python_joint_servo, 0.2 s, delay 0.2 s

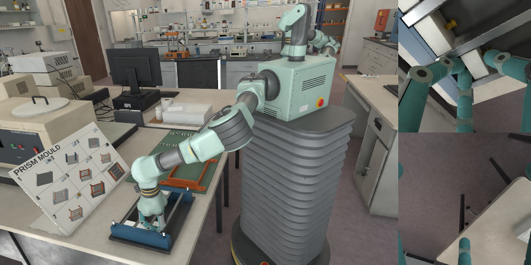R joints 107 66 -65 134 -114 147 153, 284 -300 373, 0 0 -100, 72 70 0, 142, tips 0 -82 147, 71 41 147, -71 41 147. L joints 87 131 -116 91 -109 71 -110, -14 700 56, 0 2 -100, 64 -77 -2, 18, tips 0 34 146, 8 -4 146, -7 -4 146. Torso joints 351. Base. Camera -598 861 692, 76 -47 -44, -55 -84 -6
right.servo_j([1.866, 1.149, -1.134, 2.340, -1.993, 2.569, 2.675])
right.gripper.move(0.142)
right.move_thumb(0.000, -0.082, 0.147)
right.move_index(0.071, 0.041, 0.147)
right.move_middle(-0.071, 0.041, 0.147)
left.servo_j([1.511, 2.283, -2.026, 1.582, -1.895, 1.241, -1.928])
left.gripper.move(0.018)
left.move_thumb(0.000, 0.034, 0.146)
left.move_index(0.008, -0.004, 0.146)
left.move_middle(-0.007, -0.004, 0.146)
torso.move(0.351)
base.move(0.000, 0.000, 0.000)

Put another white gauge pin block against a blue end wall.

right.servo_j([1.868, 1.149, -1.135, 2.339, -1.993, 2.571, 2.674])
left.servo_j([1.362, 2.226, -2.021, 1.853, -2.347, 1.280, -1.411])
left.gripper.move(0.032)
left.move_thumb(0.000, 0.035, 0.146)
left.move_index(0.017, -0.009, 0.150)
left.move_middle(-0.019, -0.006, 0.150)
